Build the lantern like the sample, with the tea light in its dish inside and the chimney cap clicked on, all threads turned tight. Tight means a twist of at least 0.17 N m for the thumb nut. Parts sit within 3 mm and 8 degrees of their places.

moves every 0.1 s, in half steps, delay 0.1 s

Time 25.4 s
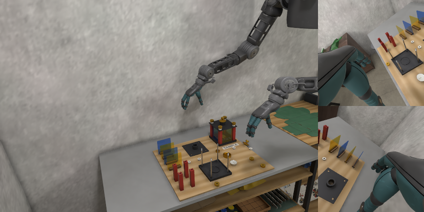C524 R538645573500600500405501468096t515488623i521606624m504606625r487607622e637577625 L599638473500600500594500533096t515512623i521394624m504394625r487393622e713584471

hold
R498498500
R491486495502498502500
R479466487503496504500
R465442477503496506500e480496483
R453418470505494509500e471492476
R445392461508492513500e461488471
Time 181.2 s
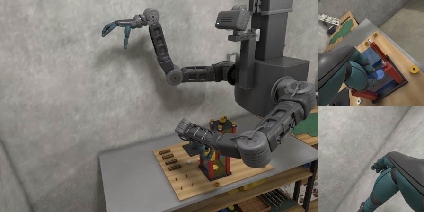C524 R440533538443581487422441481096t515488623i521606624m504606625r487607622e511592570 L541683488499600504404500471000t515460624i524447625m507447625r490457555e569621414

L500504500t500496499i499502499m500502499
Lt500501500i500499500m500499500
Lt500503500i500497500m500497500
Lt500505500i500495500m500495500
Lt500511500i500489500m500487500r500502505
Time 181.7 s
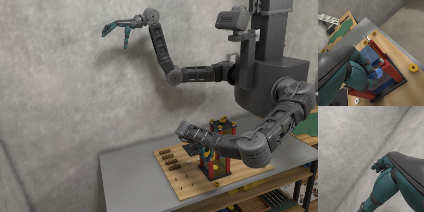C524 R440533538443581487422441481096t515488623i521606624m504606625r487607622e511592570 L541685488499600504404500471002t515462624i524445625m507446625r490457555e569621414

Lt500508500m500490500r500501505
Lr500501505
Li500498500r500501506
hold
Lr500501504
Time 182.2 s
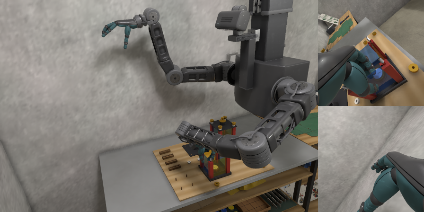C524 R440533538443581487422441481096t515488623i521606624m504606625r487607622e511592570 L541685488499600504404500471022t515471624i524435625m506435625r490459562e569621414

hold
hold
L500488500
L500472500
L500450500
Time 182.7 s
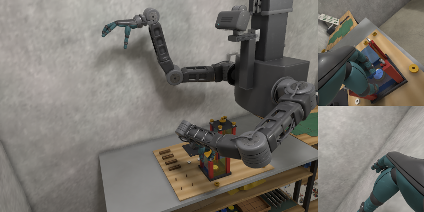C524 R440533538443581487422441481096t515488623i521606624m504606625r487607622e511592570 L541683488499600504404500471022t515472624i524435625m506435625r490460566e569621414

L500434502t500501500
L499426510500498498500
L497430522500494498500t500502500i500498500m500498500e487468504
L495454540500490498500
L493482558498484500500t500504500i500496500m500496500
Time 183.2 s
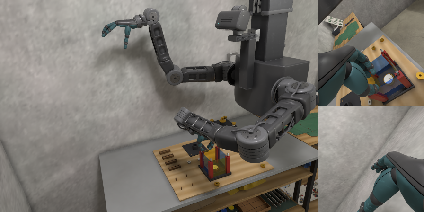C524 R440533538443581487422441481096t515488623i521606624m504606625r487607622e511592570 L541666491499600504405501469024t515473624i524434625m506434625r490460566e568615413

L492512580498480500500t500503500
L490530593498476500500t500505500i500495500m500495500
L487542597498474498500t500503500e474524563
L487544597500472500500t500505500i500495500m500495500e475522565
L487544599500472500500t500503500e479522568
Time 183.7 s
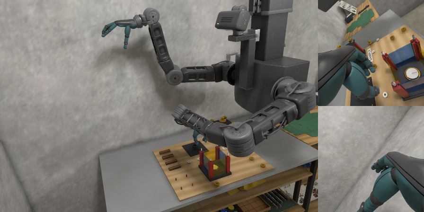C524 R440533538443581487422441481096t515488623i521606624m504606625r487607622e511592570 L538672513500600502413501450035t515478624i524428625m507428625r490460566e560618426

L489544599498474500500t500505500i500496500m500496500e483524570
L489546597498474502500e487524571
L490546591500474502500t500504500i500496500m500496500e491522567
L492544576500476502500
L493540558500480500500t500502500e502528547
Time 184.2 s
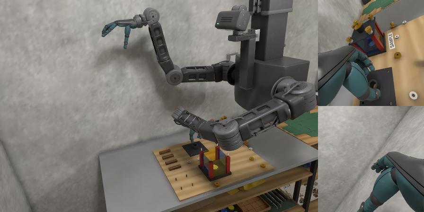C524 R440532538443581487422441481096t515488623i521606624m504606625r487607622e511592570 L534684538500600500428500431047t515484624i524422625m507422625r490460566e556624445

L495534536500486500500e506528529
L497524520500490502500
L499512508500494502500
hold
hold
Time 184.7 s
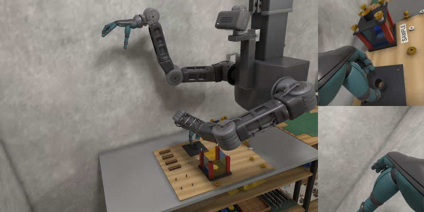C524 R440533538443581487422441481096t515488623i521606624m504606625r487607622e511592570 L533690545500600499435499424049t514485624i524421625m507421625r490460566e557628452

hold
L500508500
L500518502
L502532502e511528507
L502538502502500500500e517540510
L500540502
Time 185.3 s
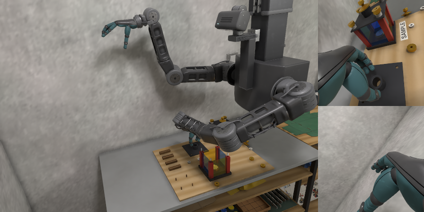C524 R440533538443581487422441481096t515488623i521606624m504606625r487607622e511592570 L534695545500600500435500424049t514485624i524421625m507421625r490460566e558631453

L500532502
L500522500
L500512500
hold
hold
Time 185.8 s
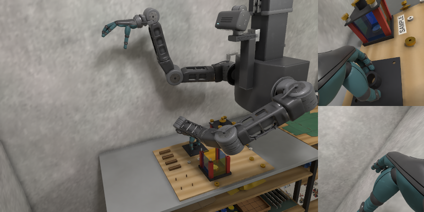C524 R440533538443581487422441481096t515488623i521606624m504606625r487607622e511592570 L534701546500600500435500424049t514485624i524421625m507421625r490460566e560636455

Lt501494500i500505500m500505500
hold
hold
Lt500496500i500505500m500505500
Lt500496500i500505500
Lm500504500
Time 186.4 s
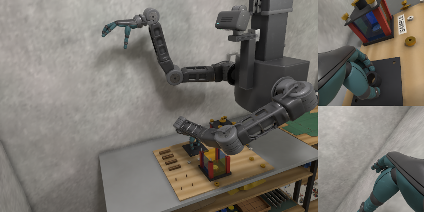C524 R440533538443581487422441481096t515488623i521606624m504606625r487607622e511592570 L534701546500600500435500424038t515479624i524427625m507426625r490460566e560636455

Lt500496500i500505500m500505500
Lt500496500i500499500
Lt500496499i499502499m500501499
Lt501488497i499505499m500504498r500500498
Lt501481495i499509498m499508497r500500497
Lt501481495i499509498m499509497
Lt501481495i499510498m499510497r500500497
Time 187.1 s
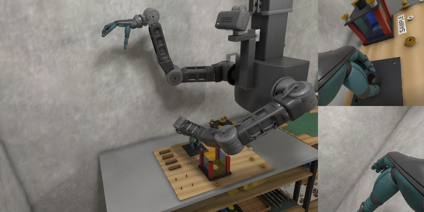C524 R440533538443581487422441481096t515488623i521606624m504606625r487607622e511592570 L534701546500600500435500424029t516475624i524431625m506430625r490460563e560636455

Lt500487497i499507499m500507498r500500497
hold
Lt501487497r500500497
hold
L500498500r500499497
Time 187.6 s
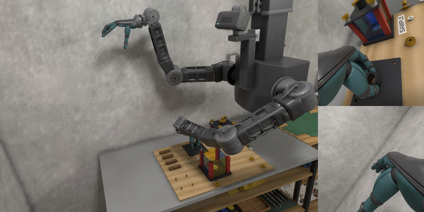C524 R440533538443581487422441481096t515488623i521606624m504606625r487607622e511592570 L534701546500600500435500424029t515475624i524431625m506431625r490460559e560636455

L500488500
L500472500
L500448500t501486496i499507498r500499499
L500426500t501487497
L500406500t501485496i499508498m500508498r500499499
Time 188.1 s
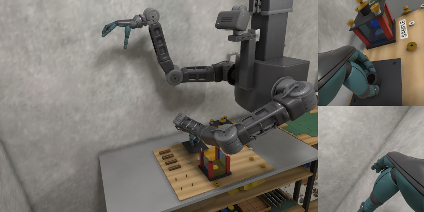C524 R440533538443581487422441481096t515488623i521606624m504606625r487607622e511592570 L534694546500600500435500424029t515475624i524431625m506430625r490458557e559634454

L498394500t501483495i499509498m500509497r499499499e482454486
L501392496t502481495m500510497e482452486
L503398490e482446482
L510416473e488452466
L514436453e498466449
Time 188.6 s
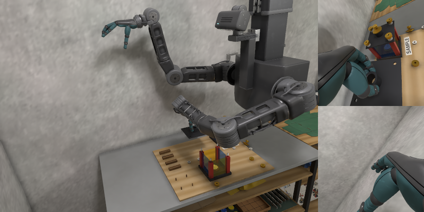C524 R440533538443581487422441481096t515488623i521606624m504606625r487607622e511592570 L534667544499600500435500424028t515475624i524432625m507431625r489457556e555623449

L521460428500500498500e511484429
L527478413e523496414
L531490401e534502406
L532494395500502498500e543502403
L532496393e551500404
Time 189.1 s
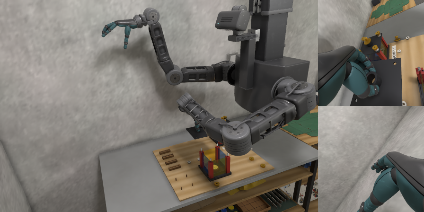C524 R440532538443581487422441481096t515488623i521606624m504606625r487607622e511592570 L541659523499600501435500424028t515475624i524432625m507431625r489457556e559619430

L534498395e556498408
L531502401e559498417
L528508407e560500427
L524514424e554504444
L517522446e541504461
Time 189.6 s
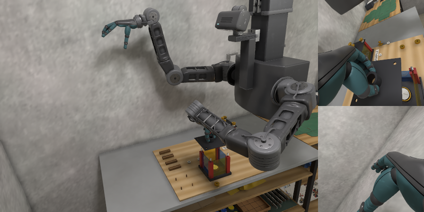C524 R440533538443581486422441481096t515488623i521606624m504606625r487607622e511592570 L550660497500600501434501424028t515475624i524432625m507431625r489457556e574618407

L508524471
L504520486
L501512496
hold
hold
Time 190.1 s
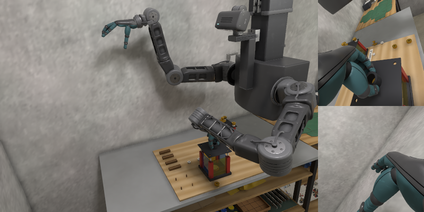C524 R440533538443581487422441481096t515488623i521606624m504606625r487607622e511592570 L552665491500600501434501425028t515475624i524432625m507431625r489457556e581620401

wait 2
L500500502500498500500
L502502502500496500500
L502504502502496500500
L502510500502496500500
L500514500
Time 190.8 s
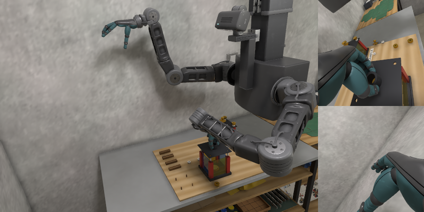C524 R440533538443581487422441481096t515488623i521606624m504606625r487607622e511592570 L552666492500600501436501423028t515475624i524432625m507431625r489457556e581620401

L500518500
L500516500
L500512500
L500508500
hold
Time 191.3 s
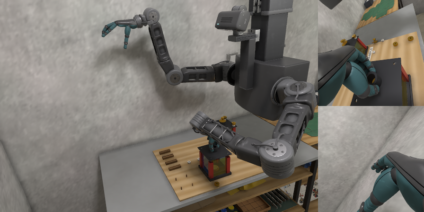C524 R440533538443581487422441481096t515488623i521606624m504606625r487607622e511592570 L552670492500600501437501423028t515475624i524432625m507431625r489457556e582622401

hold
hold
L500502500
L500508500
L500514500
L502514500
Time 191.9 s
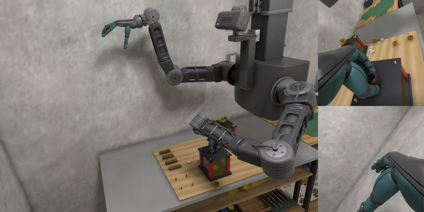C524 R440533538443581487422441481096t515488623i521606624m504606625r487607622e511592570 L552671492500600501437501423028t515475624i524432625m507431625r489457556e583623401

L502512500
L500508500
hold
hold
L500498498
L500492498
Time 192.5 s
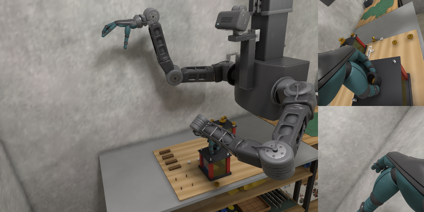C524 R440533538443581487422441481096t515488623i521606624m504606625r487607622e511592570 L552673492500600502437502423028t515475624i524432625m507431625r489457556e583624401

L500490498
hold
L500500500
L500506500
L500510500
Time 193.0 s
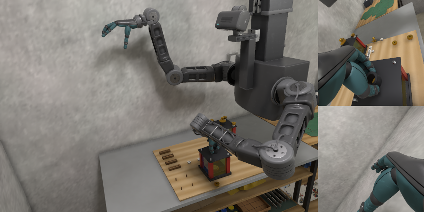C524 R440533538443581487422441481096t515488623i521606624m504606625r487607622e511592570 L552672491500600501437501423029t515475624i524432625m507431625r489457556e583624401

L500510500
L500506500
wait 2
L500502500t501490498i499505499m500505498
Lt500501500i500501500m500501500
Lt500502500i500498500m500498500
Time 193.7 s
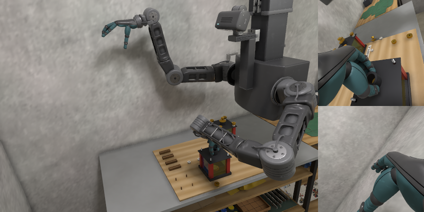C524 R440533538443581487422441481096t515488623i521606624m504606625r487607622e511592570 L552674492500600501437501423031t515476624i524431626m507430625r489457556e583624401

Lt500504500i500496500m500496500
Lt500510500i500489500m500489500r500501502
Lt500510500r500501505
Lt500506500i500494500m500494500
Lr501501505
Lr501501505
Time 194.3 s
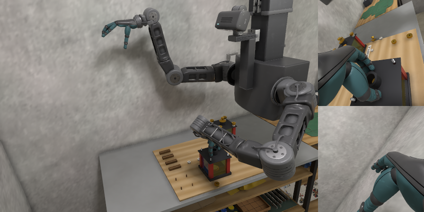C524 R440533538443581487422441481096t515488623i521606624m504606625r487607622e511592570 L552674491500600501437501423051t515486624i524421626m507420625r489458560e583624401

Lm500501500r501501505
L500494500
L500484500
L498478500
L500476500
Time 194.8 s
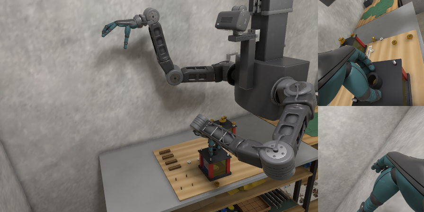C524 R440533538443581487422441481096t515488623i521606624m504606625r487607622e511592570 L552672492500600501437501423050t515486624i524421626m507421625r490460566e583624401

L500482500e496486498
hold
hold
hold
hold
Lt500501500i500499500
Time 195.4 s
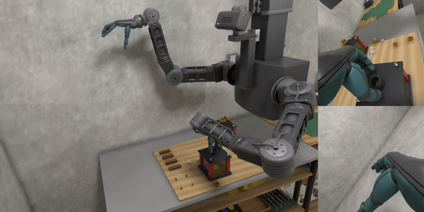C524 R440533538443581487422441481096t515488623i521606624m504606625r487607622e511592570 L552669491500600501437501423050t515486624i524421626m507421625r490460566e583622401

Lt500506501i498492501m499511495
Lt500515501i495483501m498526480
Lt500522499i493479499m499532462
Lt500520498i494482497m501523458
Li496490497m501510470
hold
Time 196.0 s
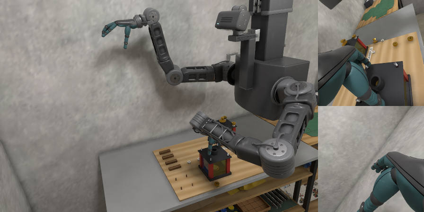C524 R440533538443581487422441481096t515488623i521606624m504606625r487607622e511592570 L552669491500600501437501423066t515507624i518399625m505454589r490460566e583622401

Lm500501495
hold
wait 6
L498500502t500499500i499501500
L494502503500498500500t500498501i499502501
L489504507500496500500
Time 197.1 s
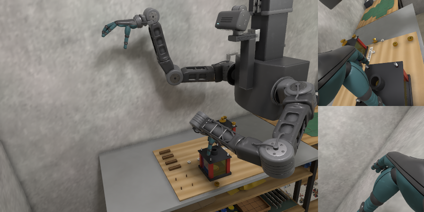C524 R440533538443581487422441481096t515488623i521606624m504606625r487607622e511592570 L552669492500600501437501423071t515512623i516395624m506457575r490460566e582622401

L485506510500494500500t500496501i500504501
L482508514500492500500t500497501
L478510515500490500500t500496501i500504501
L476510517500490500500t500493502i500507502m500500499
L476508517500490500500t500496500i500505500m500499500
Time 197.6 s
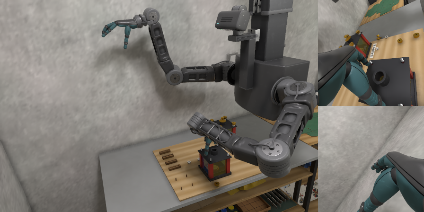C524 R440533538443581487422441481096t515488623i521606624m504606625r487607622e511592570 L548671494500600501441501419064t515508624i515400625m506457575r490460566e580623403

L476508515500490500500t500497500i500503500
L476510515500490500500i500502499
L478510515500490500500t500498499i500502500
L478510517500492500500i500504500m500501500
L476510517500492500500t500497500i500503500
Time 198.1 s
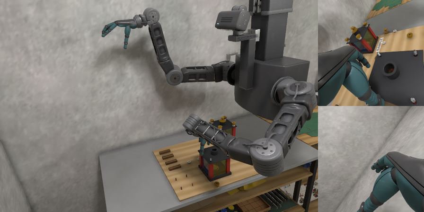C524 R440533538443581487422441481096t515488623i521606624m504606625r487607622e511592570 L541674498501600501449501414056t515502625i515406625m506456575r490460566e577625407

L476510517498490500500t500496500i500504498
L476508515500490502500t500495498i500504496
L476508515500490502500i500505493
L478510515500490500500t500495494i500503494
L478510517500490500500t500495498i500501501
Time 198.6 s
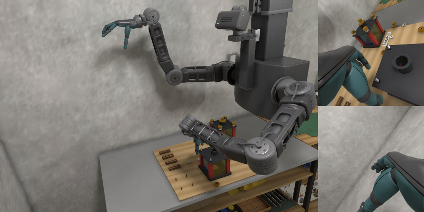C524 R440533538443581487422441481096t515488623i521606624m504606625r487607622e511592570 L535676502500600501457501410046t516496623i515414622m506457574r490460566e574626411

L476510517500490500500t500492500i500505501m500500498r500500499e488498515
L476510517500490500500t500498498i500504493m500499500r500500501
L476508515500490500500t500497491i500503492
L478510515500492500500t499500491i500500492m500500501
L476510515500490502500t499499492i500503493
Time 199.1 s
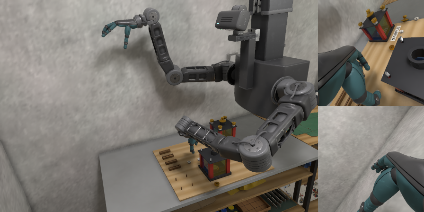C524 R440533538443581487422441481096t515488623i521606624m504606625r487607622e511592570 L528679507501600501465501406036t516489618i515420614m506456574r490460566e571626415

L476510517500490502500t500497493i501504495
L478512515500490500500t501495495i501504497
L480520514500490500500t501495496i501504499
L484534512500492500500t501495499i501505500
L487548508500492500500t501495499i501505500
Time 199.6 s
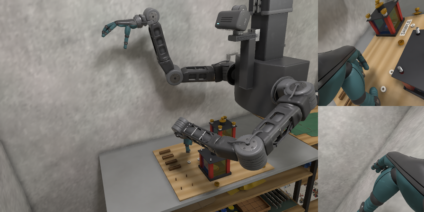C524 R440533538443581487422441481096t515488623i521606624m504606625r487607622e511592570 L522682511501600500473501404028t516484607i516424608m506457574r490460566e568628420

L491558505500492500500t501495500i500504500
L496560503500492502500i500503500e505520509
L500548500
L500532500500496500500t500499500
L500516500500498500500
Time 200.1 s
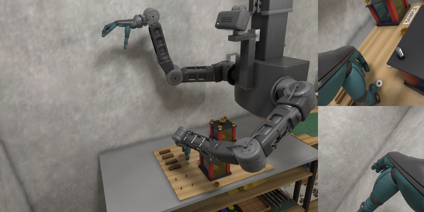C524 R440533538443581487422441481096t515488623i521606624m504606625r487607622e511592570 L520696512500600500479500402019t517477607i517430608m506457574r490460566e569633423

L500506500t500499499i501503499m500500499r500500499
Li500501500m501500500
Lt500497499i500503499m500500499
L500502500t500499500i499499500m500500501
L500508500
